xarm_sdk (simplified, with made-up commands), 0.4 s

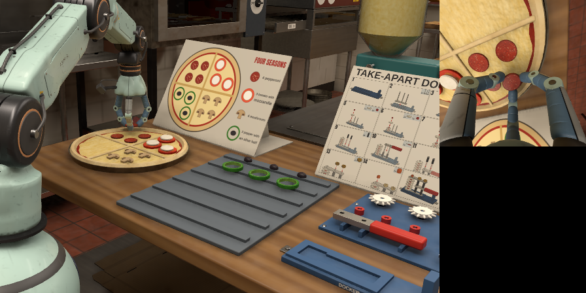R 549 366 47, 0 0 -100, 74 68 0, 29, tips 0 -24 146, 19 11 145, -19 12 145. Base. Camera -391 -812 500, 71 62 -33, 67 -74 3
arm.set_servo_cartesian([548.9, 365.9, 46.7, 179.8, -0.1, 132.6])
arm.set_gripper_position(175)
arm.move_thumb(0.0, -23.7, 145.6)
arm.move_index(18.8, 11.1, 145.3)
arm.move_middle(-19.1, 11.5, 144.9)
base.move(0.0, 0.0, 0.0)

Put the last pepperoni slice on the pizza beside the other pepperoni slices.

arm.set_servo_cartesian([550.8, 368.0, 30.1, 179.4, -0.1, 133.0])
arm.set_gripper_position(170)
arm.move_thumb(0.0, -24.8, 145.7)
arm.move_index(19.9, 12.1, 145.3)
arm.move_middle(-20.1, 12.5, 145.0)
base.move(0.0, 0.2, 0.0)
